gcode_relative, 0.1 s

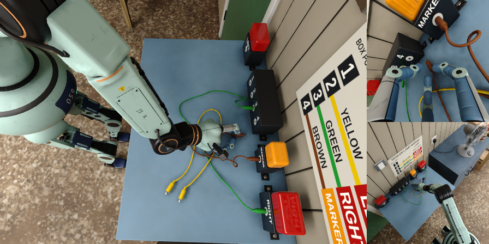R 644 -149 32, 82 22 -52, -50 -14 -85, 23, tips 0 -20 146, 17 10 146, -17 9 146. Base. Camera 492 -363 628, -1 39 -92, 100 4 0

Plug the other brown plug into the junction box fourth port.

G91 G1 X2.4 Y1.6 Z-3.7 A0.0 B0.9 C-2.1 S20.7
M100 (thumb) 0.0 -2.1 0.8
M100 (index) 3.4 1.8 1.4
M100 (middle) -3.3 2.0 1.4
